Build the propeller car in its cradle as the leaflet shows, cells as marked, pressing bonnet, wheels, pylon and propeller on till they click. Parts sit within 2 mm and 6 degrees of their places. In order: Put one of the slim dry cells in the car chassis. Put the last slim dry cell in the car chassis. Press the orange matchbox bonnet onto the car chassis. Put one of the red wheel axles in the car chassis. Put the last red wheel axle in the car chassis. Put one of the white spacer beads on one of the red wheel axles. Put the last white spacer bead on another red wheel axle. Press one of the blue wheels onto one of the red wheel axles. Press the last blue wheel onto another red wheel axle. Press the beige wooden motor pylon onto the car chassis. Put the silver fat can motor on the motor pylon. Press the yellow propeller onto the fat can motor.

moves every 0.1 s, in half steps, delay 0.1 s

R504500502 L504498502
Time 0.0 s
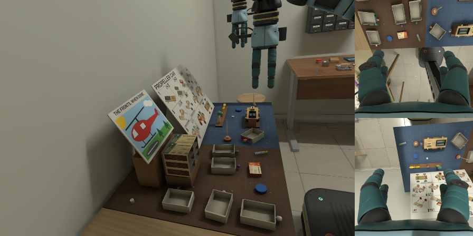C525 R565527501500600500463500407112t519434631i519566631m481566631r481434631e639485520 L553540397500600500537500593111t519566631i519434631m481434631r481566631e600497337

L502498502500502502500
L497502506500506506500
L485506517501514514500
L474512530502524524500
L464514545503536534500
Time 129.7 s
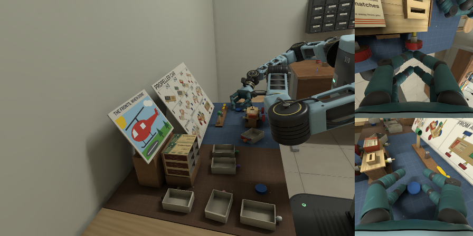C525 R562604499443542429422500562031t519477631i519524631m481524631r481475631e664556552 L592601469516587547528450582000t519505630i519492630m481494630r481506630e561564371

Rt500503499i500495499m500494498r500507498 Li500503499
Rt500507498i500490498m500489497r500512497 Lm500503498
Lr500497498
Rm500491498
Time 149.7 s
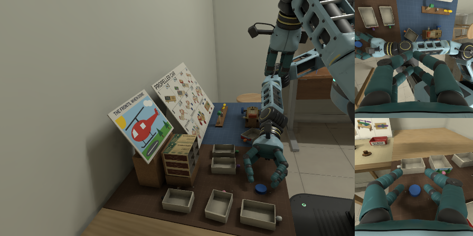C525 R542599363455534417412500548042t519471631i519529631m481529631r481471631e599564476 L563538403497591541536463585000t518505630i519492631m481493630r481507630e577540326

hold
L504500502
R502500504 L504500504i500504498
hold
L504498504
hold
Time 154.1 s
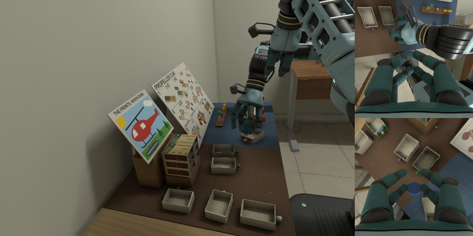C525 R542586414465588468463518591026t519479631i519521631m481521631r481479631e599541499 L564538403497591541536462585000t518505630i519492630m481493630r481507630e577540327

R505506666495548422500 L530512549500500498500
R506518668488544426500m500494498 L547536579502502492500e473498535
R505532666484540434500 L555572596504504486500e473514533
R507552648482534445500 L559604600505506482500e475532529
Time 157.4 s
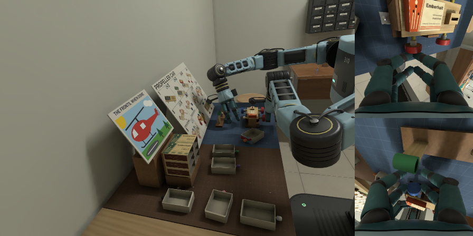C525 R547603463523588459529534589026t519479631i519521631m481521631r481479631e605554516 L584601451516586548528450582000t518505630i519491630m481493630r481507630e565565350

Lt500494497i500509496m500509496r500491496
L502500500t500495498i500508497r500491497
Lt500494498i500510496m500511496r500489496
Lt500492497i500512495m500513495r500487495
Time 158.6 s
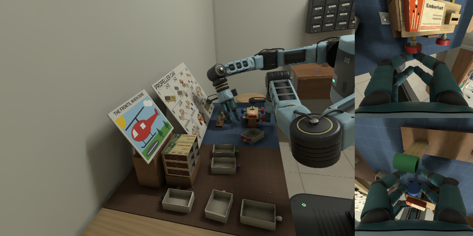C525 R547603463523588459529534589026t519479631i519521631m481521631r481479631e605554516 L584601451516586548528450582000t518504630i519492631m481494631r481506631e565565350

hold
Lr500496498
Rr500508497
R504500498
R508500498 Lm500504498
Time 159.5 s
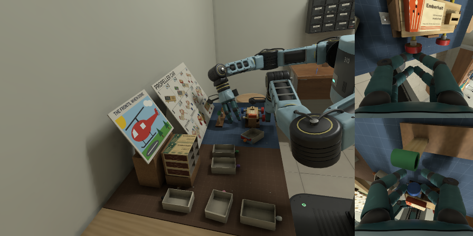C525 R549603463523588459529534589026t519479631i519521631m481521631r481479631e606554518 L584601451516586548528450582000t518505630i519492631m481494630r481506630e565565350

R514500496m500492498
hold
Lm500503499
hold
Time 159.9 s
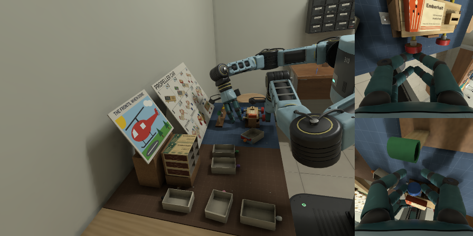C525 R550603462523588459529534589026t519479631i519521631m481521631r481479631e607554519 L584601451516586548528450582000t518505630i519492631m481494630r481507630e565565350

hold
Rt500492500i500508500m500501498r500498499 Lt500495498i500509496m500509496r500491496
Rm500502498r500496500 Li500508497r500491497
Rm500503499r500495500
Rm500504500r500495500 Lt500494498i500509496m500510496r500490496
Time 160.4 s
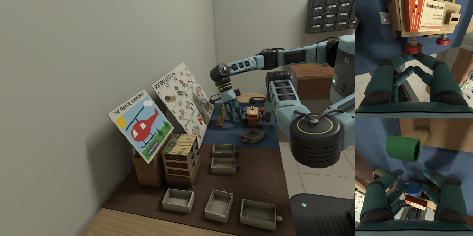C525 R551603462523588459529534589039t519472631i519527631m481523630r481477630e607554519 L584601451516586548528450582000t518504630i519492630m481494630r481506630e565565350

Rm500505501r500495501 Lt500493497i500511495m500512495r500488495
Rm500505501 Lt500492496i500513494m500514494r500486494
Lt500491495i500515493m500516492r500484492
Lt500489495i500517492m500518491r500482491
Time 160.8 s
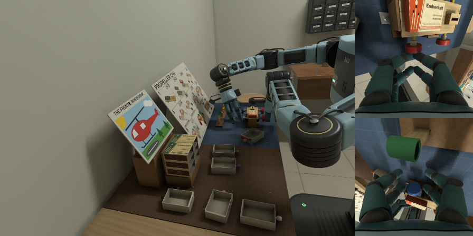C525 R551603462523588459529534589042t519471631i519529631m481528631r481472631e607554519 L584601451516586548528450582000t518503630i519492630m481495631r481506631e565565350

Rr500499500 Lt500488494i500519490m500520489r500480489
Lt500494498i500510496m500511495r500489495
Lt500499499i500503498m500504498r500496498
Lt500499499
R500498502 Li500503498m500504498r500496498
R492496504
R482496507t500506500i500494500m500494500r500506500
R478494507t500502500i500498500m500498500r500503500
R480494501t500505499i500492499m500493499r500508498 Lr500496498
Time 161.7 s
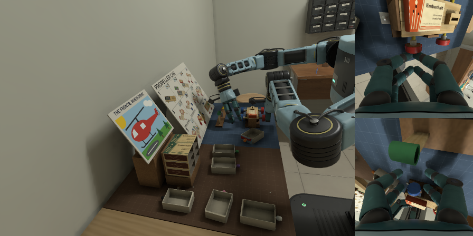C525 R549602463523588459529534589040t519472631i519528631m481528631r481472631e606554518 L584601451516586548528450582000t518504630i519491630m481494631r481506631e565565350

R486494494t500505500i500495500m500495500r500506500 Lm500504498
R492494488
R495490482t500504500i500496500m500496500r500504500
R499488482t500501500i500498500m500498500r500502500 Lt500499499
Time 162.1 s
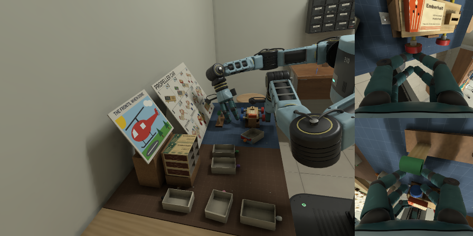C525 R546602462524588459529534590027t519478631i519522631m481522631r481479631e604554514 L584601451516586548528450582000t518504630i519491630m481494631r481506631e565565350

R504490486t500504499i500493498m500493498r500507498
R508494492t500501500i500498500m500498500r500502500
R510496496t500505499i500494499m500494499r500506499 Li500503499
R510498498t500501500i500499500m500499500r500501500 L500500500
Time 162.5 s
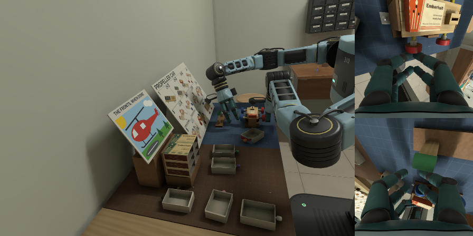C525 R546600460523588459529534590019t519481631i519517630m481517630r481484630e604553513 L584601451516586548528450582000t518505630i519492630m481494631r481506631e565565350

R510498498t500504499i500494498m500494498r500506498 L498500502
R510498500t500499501i500503501m500503501r500497501 L494498502t500498500r500497498
R512498500r500496501 L492498504t500494498i500509496m500510495r500490495
R512500498m500506503 L490498504t500489495i500516492m500517491r500483491
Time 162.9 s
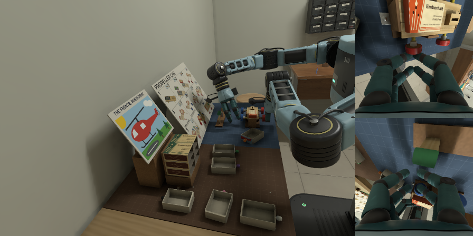C525 R547600460523588459529534590013t519484630i519514629m481514629r481487630e604553514 L584601451516586548528450582000t518505630i519492630m481494631r481507631e565565350

R512500496t500499500m500505502 Lt501488494i500518491m500519490r500481490
Rm500506502
Rm500506502 Li500518491r500481490
Rm500506502 Lm500519490
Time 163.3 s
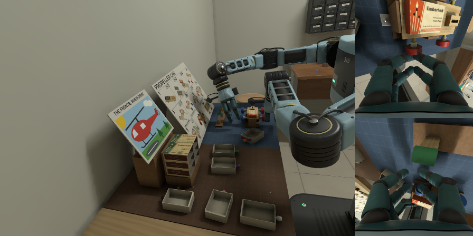C525 R547600460523589459529534590019t519482631i519518631m481516630r481483631e604553515 L584601451516586548528450582000t518503630i519492630m481495630r481505630e565565351

Rm500507502
Lt501489495
Lt501488495i500519491m500520490r500480490
R510500498m500508503 Lt501491496i500515493m500516492r500484492
R506500500 L496498502t501493497i500513495m500513494r500487494
R504502500m500509503 L500500500t501494497i500511496m500511495r500489495
R500502502 L504500500t501495498i500509497m500510496r500490496
R498504504t500490500i500510500m500520501r500490500 Lt501496498i500508497m500509496r500491496
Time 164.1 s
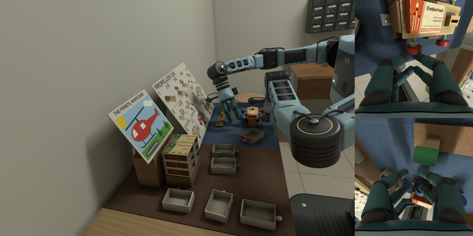C525 R547600460523588459529534590019t519482631i519518631m481517631r481482631e604553515 L584601451516586548528450582000t518503630i519492631m481495631r481506631e565565350

R494508506m500521501 Li500507497m500508496
R496508510m500517499 Lt500496499m500508497r500492497
R500508512m500502499 L504498500i500506498m500507497
R507506516m500493499 Lt500497499i500505498m500506498r500494498
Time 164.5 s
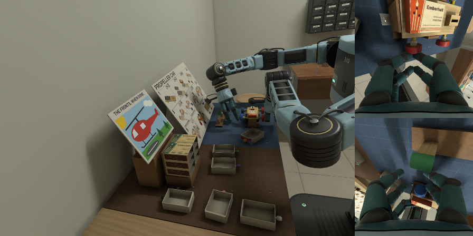C525 R546601461523588459529534590037t519473631i519526631m481536632r481474631e604553514 L584601451516586548528450582000t519504631i519492631m481494631r481506631e565565350

R511506516m500491499
R514504514
R518502505
R520502499500498500500
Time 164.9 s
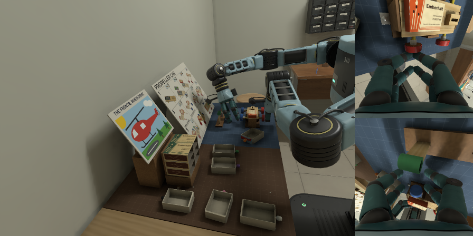C525 R547602463523588459529534589039t519472631i519528631m481529631r481473631e605554516 L584601451516586548528450582000t519504631i519491631m481494632r481506632e565565350

R522502493
R518500493
R512500496500498500500
hold
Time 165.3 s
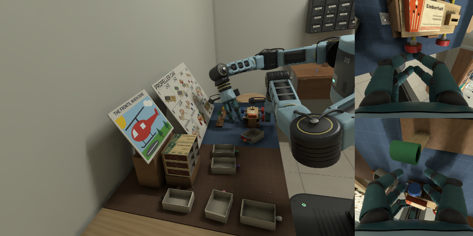C525 R550602462523588459528534590039t519472631i519528631m481528631r481473631e606554518 L584601451516586548528450582000t519504631i519491631m481494632r481506632e565565350

hold
Rt500505500i500495500m500495500r500504500 Li500505498m500506497r500494497
Lt500498498
Rt500505500i500495500r500504500 Lm500505497
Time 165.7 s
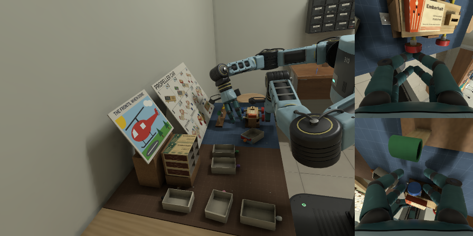C525 R551603462524588459528534590035t519475631i519526631m481526631r481474631e606554519 L584601451516586548528450582000t519504631i519491631m481494632r481506632e565565350

Rt500501500i500499500r500501500
Rt500503499i500495499m500495499r500505499
Rt500502500i500498500m500497500r500503500 Lt500497499i500504498r500495497
Rt500503499i500496499m500496499r500504499 Lr500495498
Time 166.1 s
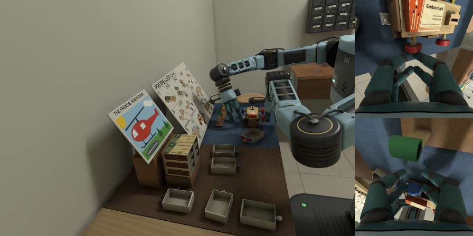C525 R551603462524588459528534590027t519479631i519521631m481522631r481478630e606554519 L584601451516586548528450582000t519505630i519492631m481493631r481506631e565565350

Ri500497499
R500498500t500502500i500496499m500496499r500504499
R494498502m500496499 Lt500498499r500495498
R492498502t500501500 Lm500505498
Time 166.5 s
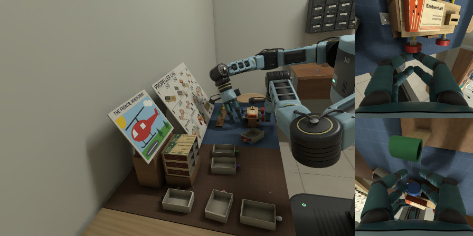C525 R550603462524588459528534590020t519481630i519518630m481522631r481479630e606554519 L584601451516586548528450582000t518504631i519492631m481494631r481506631e565565350

Rt500498501i500503502m500499501r500501501 Lr500496498
hold
Ri500503501
Ri500502500m500498500 Lm500504498
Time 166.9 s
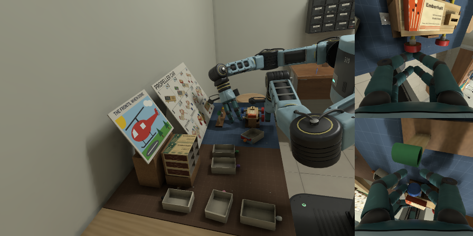C525 R549602463524588459528534590024t519480631i519520631m481523632r481478632e606554518 L584601451516586548528450582000t518505631i519492631m481494631r481506631e565565350

Rm500497500
Rm500497499
R506500500 Lr500496498
R512500498t500494500i500505500m500502499r500496500 Li500503498
Rt500491500i500508500m500507499r500492499
R508498498t500493500m500508499r500492499
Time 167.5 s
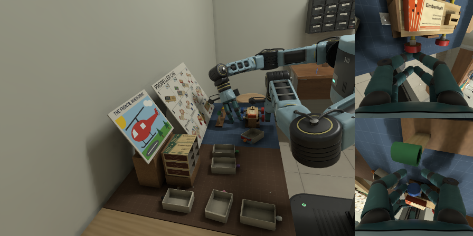C525 R550603462524588459528534590028t519478631i519522631m481522631r481477632e606554518 L584601451516586548528450582000t518505631i519492631m481494631r481506631e565565350

Rm500505500r500495500
Rr500499500
hold
hold
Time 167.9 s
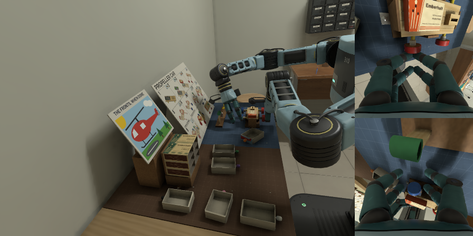C525 R551602462524588459528534590041t519471631i519529631m481529631r481471631e606554519 L584601451516586548528450582000t518504630i519491630m481494631r481506631e565565350

Lr500497498
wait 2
R498484506 L510500498m500503498
R496470514 L516496493
R497460518500500502500 L516474485496508502500
R503456526502502508500 L503450484492522504500t500499499
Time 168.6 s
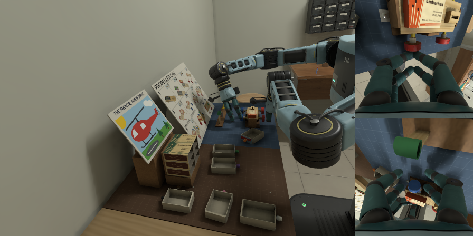C525 R550600464524588459528534590041t519471631i519529631m481529631r481471631e606554519 L586600451516586548528450582000t518504630i519491630m481494630r481507630e565565350

R524440545505504518500 L462430497484548509500t500503500i500499500m500498500r500502500
R550426570507506528500 L419422517478574513500t500512501i500491501m500489501r500511501
R579432593509508538500 L391432536475594519500t500517501i500486501m500483501r500517501
R596450607509510544500 L381450544475604523500
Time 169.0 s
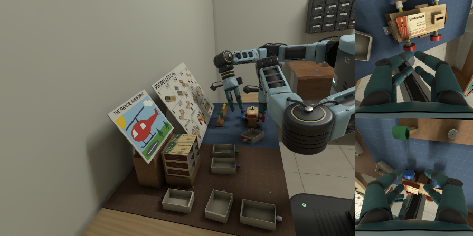C525 R554590472512591461526534590041t519471631i519529631m481529631r481471631e612549527 L578590450522591534553459574009t518512631i519487631m481488631r481512631e562559355

R608470613510512546500 L379468544477608529500
R612482612509512544500 L379480542483608533500m500497500r500503500
R608492609509510540500 L377488540487608534500i500499500
R599496599507508532500 L371492538493606536500m500501500r500499500
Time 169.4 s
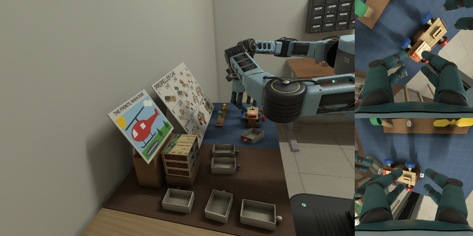C525 R570585491485593466523536590041t519471631i519529631m481529631r481471631e638548547 L557585457521597508592477532028t518522631i519478631m481477631r481523631e559551377

R577498578505504520500 L367502538497600536500
R554500554 L371512536501588534500i500501500
R529500529502500502500 L405526525503562526500
R514500514 L446534512503536516500t500499500m500501500r500499500
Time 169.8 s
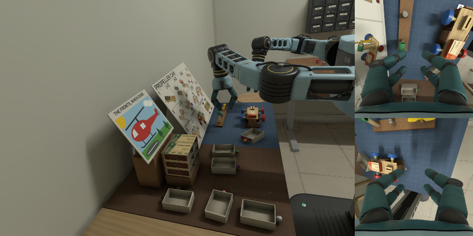C525 R581584504472591469521537590041t519471631i519529631m481529631r481471631e663548553 L536586463505600499598495479028t518522631i519478631m481478631r481522631e562544393

L480530503502516510500
hold
L500506498
hold
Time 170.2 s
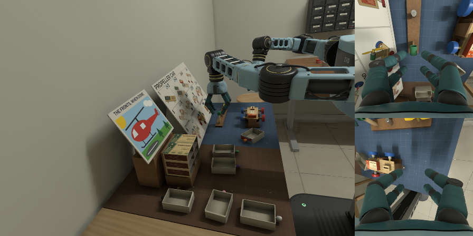C525 R582584505472591469521537591041t519471631i519529631m481529631r481471631e666548553 L531590464500600500595500468027t518522631i519478631m481478631r481522631e563545395

hold
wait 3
R500498494 L502498496
hold
hold
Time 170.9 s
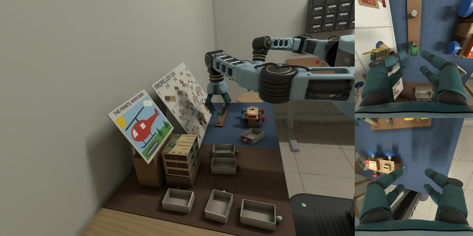C525 R582584505473591470521537591041t519471631i519529631m481529631r481471631e666548553 L531590464500600500595500468027t518521631i519478631m481478631r481522631e563545395

hold
hold
L500508498500502500500
L500516500
L500530500
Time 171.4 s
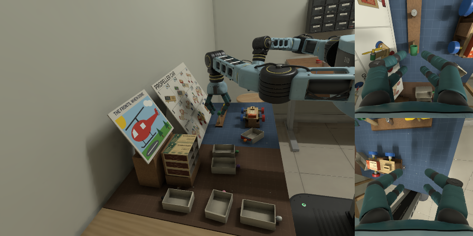C525 R582584505473591470521537591041t519471631i519529631m481529631r481471631e666548553 L531591464500600500595500468027t518521631i519478631m481478631r481522631e563545395

L500536500
L502540498
L502538498
L502532498
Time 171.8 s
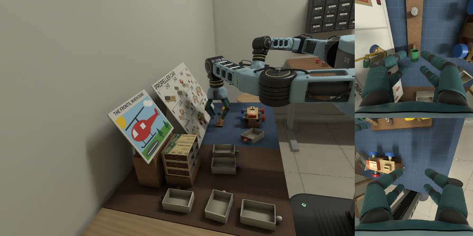C525 R582584505473591470521537591041t519471631i519529631m481529631r481471631e666548553 L531597465500600500595500468027t518521631i519478631m481478631r481522631e563548395

L502526496
hold
hold
hold
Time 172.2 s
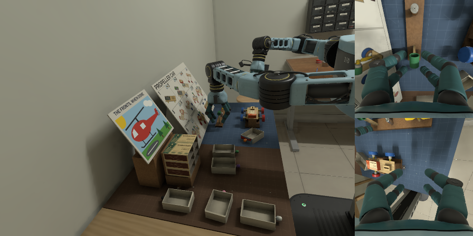C525 R582584505473591470521537591041t519471631i519529631m481529631r481471631e666548553 L531601465500600500595500468027t518521631i519478631m481478631r481522631e563550395

L502500498t500495500i500505500m500506500r500495500
hold
Lt500495500i500505500m500506500r500494500
Lt500495500i500505500m500506500r500494500
Lt500495500i500505500m500506500r500494500
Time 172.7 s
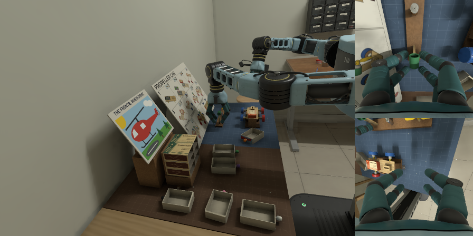C525 R582584505473591470521537591041t519471631i519529631m481529631r481471631e666548553 L531601465500600500595500468017t518517631i519483631m481484631r481517631e563550395

Lt500495500i500505500m500506500r500494500
Lt500495500i500505500m500506500r500494500
Lt500495500i500505500m500506500r500494500
Lt500494500i500505500m500505500r500494500
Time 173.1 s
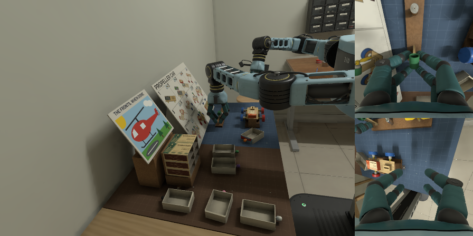C525 R582584505473591470521537591041t519471631i519529631m481529631r481471631e666548553 L531601465500600500595500468006t518510631i519488631m481490631r481510631e563550395

Li500505500
Lt500497498i500506497m500506497r500494497
Lt500493496i500513494m500512494r500489494
Lt500490494i500517491m500517491r500484491
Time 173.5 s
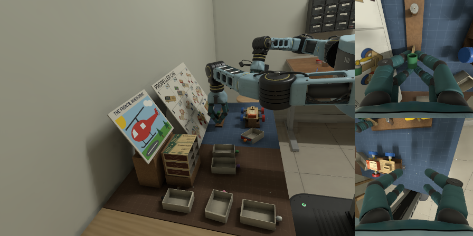C525 R582584505473591470521537591041t519471631i519529631m481529631r481471631e666548553 L531601465500600500595500468000t518507632i519491632m481493632r481506632e563550395

hold
Lt500489495r500484492
Li500516492m500516491
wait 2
L510470500
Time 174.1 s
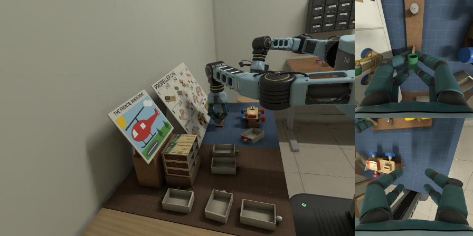C525 R582584505473591470521537591041t519471631i519529631m481529631r481471631e666548553 L531601465500600500595500468000t518507631i519492631m481495631r481506631e563550395

L528444501
L566428506
L606430511
L635438516
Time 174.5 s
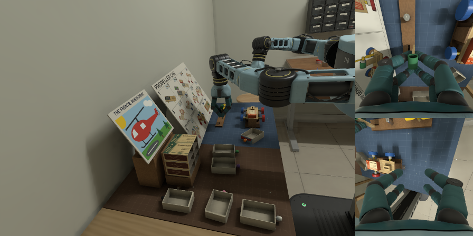C525 R582584505473591469521537591041t519471631i519529631m481529631r481471631e666548553 L537593466499600500595501468000t518507631i519492631m481495631r481506631e562548394

L647446517500502498500
L649458517
L639470515e509468522
L602494511e506478514
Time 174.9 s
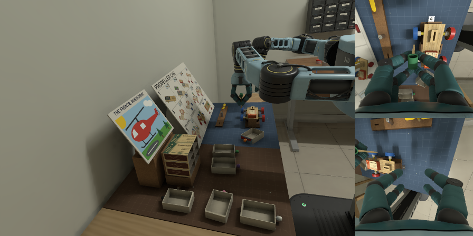C525 R582584505473591469521537591041t519471631i519529631m481529631r481471631e666548553 L560584469499600500594501467000t518507631i519492631m481495631r481506631e562544393

L560514504e504488512
L528520499
hold
L504504498500500498500
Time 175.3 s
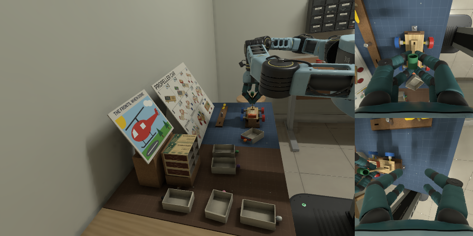C525 R582584505473591470521537591041t519471631i519529631m481529631r481471631e666548553 L570586470499600500594501467000t518507631i519492631m481495631r481506631e563542395

hold
hold
hold
L502502500502500502500
L504506502502498506500
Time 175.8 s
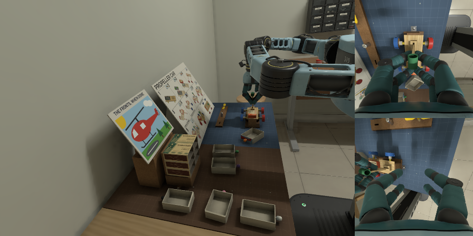C525 R582584505473591470521537591041t519471631i519529631m481529631r481471631e666548553 L571586471500600500594500467000t518507631i519492631m481495631r481506631e563542395

hold
hold
hold
hold
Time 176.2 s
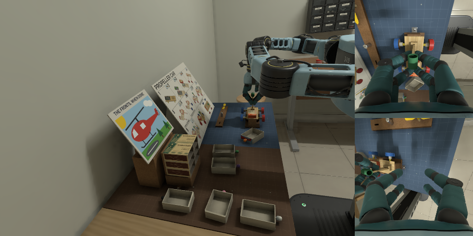C525 R582584505473591470521537591041t519471631i519529631m481529631r481471631e666548553 L571587471498600501595502468000t518507631i519492631m481495631r481506631e563542395

L502502496
L500506496
L500510496
L500510496
L502514498
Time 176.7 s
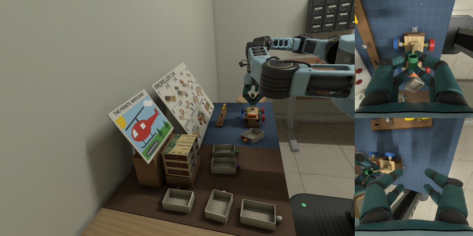C525 R582584505473591470521537591041t519471631i519529631m481529631r481471631e666548553 L571588471498600501595503468000t518507631i519492631m481495631r481506631e563542395

L502514498
L502512498
hold
hold
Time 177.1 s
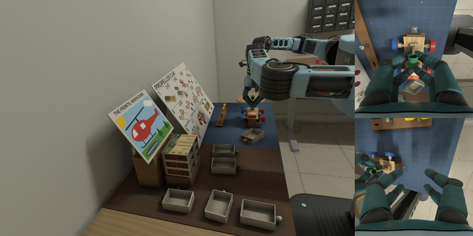C525 R582584505473591470521537591041t519471631i519529631m481529631r481471631e666548553 L571590471498600500595502468000t518507631i519492631m481495631r481506631e563543395

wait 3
Lt500491496m500515492r500485492
Lt500496499i500508497m500508497r500493497
Lt500501500i500499500m500499500r500501500
Lt500502500i500497500m500498500r500502500
Lt500504500i500496500m500496500r500504500
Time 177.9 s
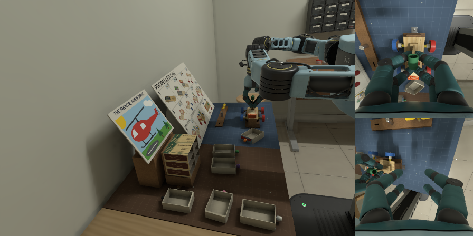C525 R582584505473591470521537591041t519471631i519529631m481529631r481471631e666548553 L571590471498600501595502468000t518507631i519491631m481494631r481507631e563544395

Lt500511500i500489500m500488500r500511500
Lt500512500m500487500r500512500
Lt500508500i500493500
hold
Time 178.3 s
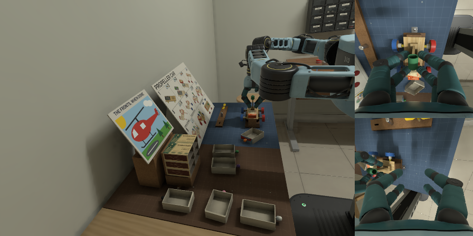C525 R582584505473591470521537591041t519471631i519529631m481529631r481471631e666548553 L571591471498600501595502468019t518517631i519482631m481484631r481515631e563544395

hold
hold
hold
L500478498
L500456498
